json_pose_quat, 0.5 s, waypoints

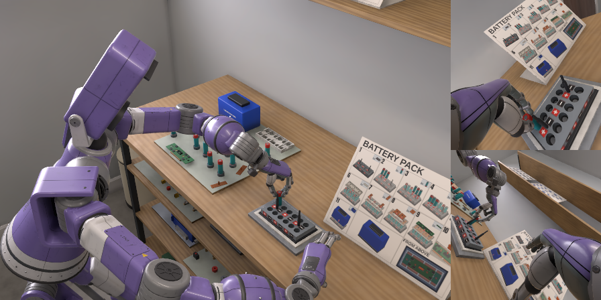R 657 -246 151, 56 48 -68, 21 71 68, 96, tips 15 -12 123, 21 106 124, 4 106 125, -13 107 122. L 600 107 89, 3 2 -100, -99 -14 -3, 9, tips 15 -33 124, 25 -56 125, 6 -59 126, -11 -43 56. Base. Camera 367 -1087 1105, 4 82 -57, 100 -8 -3
{"right": {"position": [0.657, -0.246, 0.151], "rotation": [0.240, 0.205, 0.892, 0.324], "gripper": 0.096, "thumb": [0.015, -0.012, 0.123], "index": [0.021, 0.106, 0.124], "middle": [0.004, 0.106, 0.125], "ring": [-0.013, 0.107, 0.122]}, "left": {"position": [0.600, 0.107, 0.089], "rotation": [0.019, -0.756, 0.654, -0.004], "gripper": 0.009, "thumb": [0.015, -0.033, 0.124], "index": [0.025, -0.056, 0.125], "middle": [0.006, -0.059, 0.126], "ring": [-0.011, -0.043, 0.056]}, "base": [0.000, 0.000, 0.000]}

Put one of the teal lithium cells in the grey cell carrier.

{"right": {"position": [0.656, -0.246, 0.151]}, "left": {"position": [0.600, 0.107, 0.087], "gripper": 0.000, "thumb": [0.015, -0.034, 0.124], "index": [0.024, -0.056, 0.125], "middle": [0.006, -0.059, 0.125]}}
